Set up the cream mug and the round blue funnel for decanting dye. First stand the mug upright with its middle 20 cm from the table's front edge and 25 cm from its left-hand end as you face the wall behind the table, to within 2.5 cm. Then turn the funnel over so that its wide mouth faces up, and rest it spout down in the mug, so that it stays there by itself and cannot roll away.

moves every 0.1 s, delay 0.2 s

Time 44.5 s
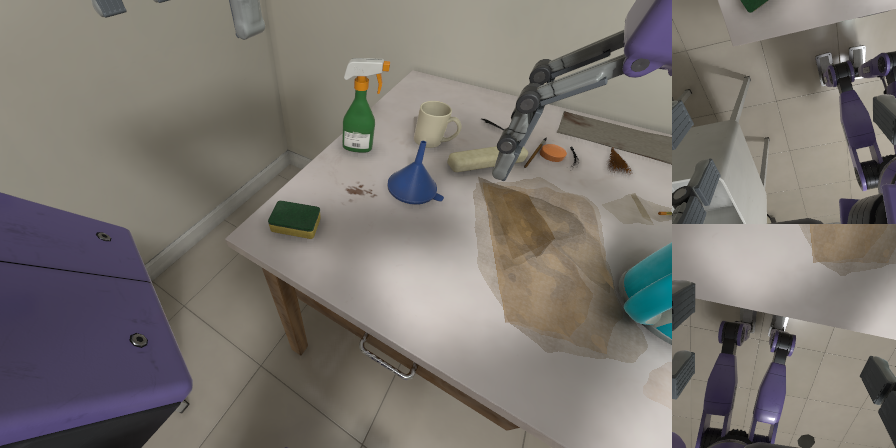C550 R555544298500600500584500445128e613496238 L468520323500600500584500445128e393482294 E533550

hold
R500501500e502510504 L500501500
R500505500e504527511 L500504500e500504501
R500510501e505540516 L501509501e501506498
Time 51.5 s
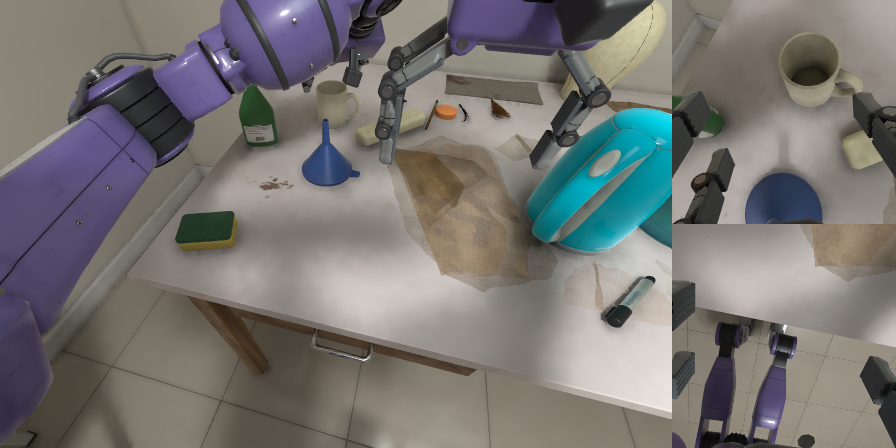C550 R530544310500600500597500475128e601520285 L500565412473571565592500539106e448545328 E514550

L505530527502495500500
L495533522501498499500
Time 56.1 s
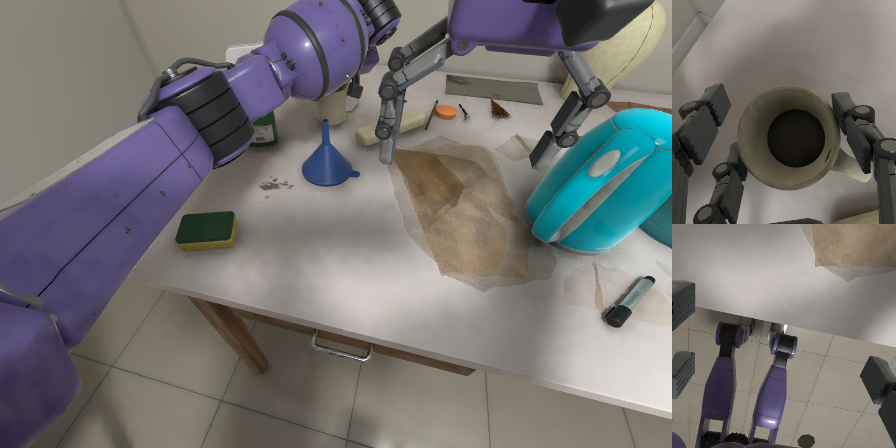C550 R530544310500600500597500475128e601521285 L496575429474570566593499537078e451546328 E514550

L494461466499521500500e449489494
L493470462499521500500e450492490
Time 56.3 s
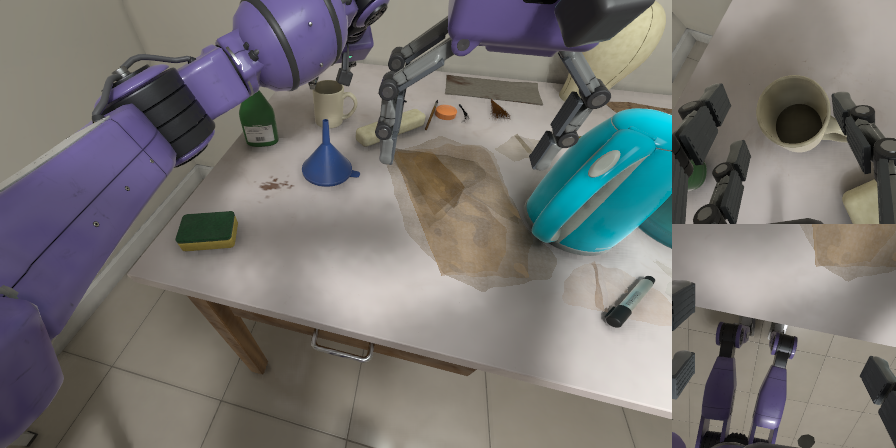C550 R530544310500600500597500475128e601521285 L495568424481570569596499527078e444546328 E514550

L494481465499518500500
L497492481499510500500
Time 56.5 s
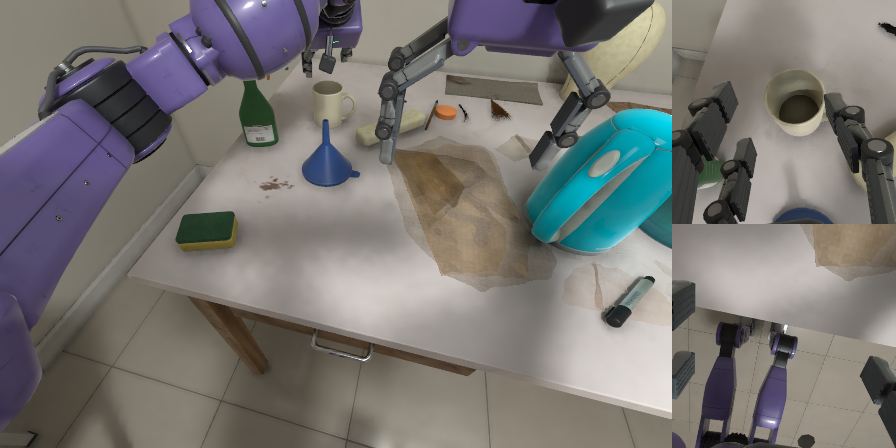C550 R530544310500600500597500475128e601520285 L493557414495569572600500507066e427542326 E514550

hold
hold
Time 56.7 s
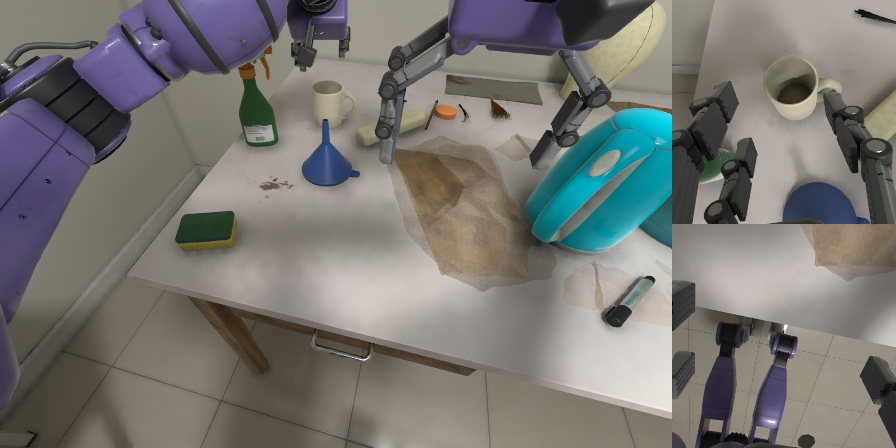C550 R530544310500600500597500475128e601521285 L492554407504569572600500495066e422542324 E514550

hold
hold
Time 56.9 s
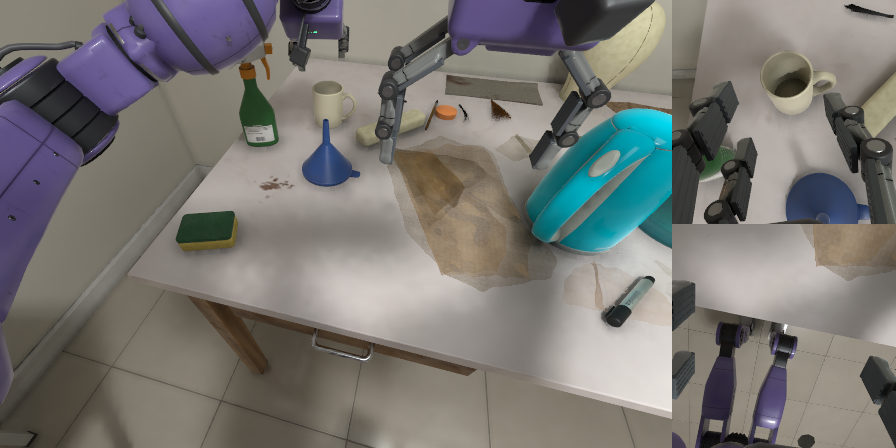C550 R530544310500600500597500475128e601520285 L492554407504570571600500494066e422542324 E514550

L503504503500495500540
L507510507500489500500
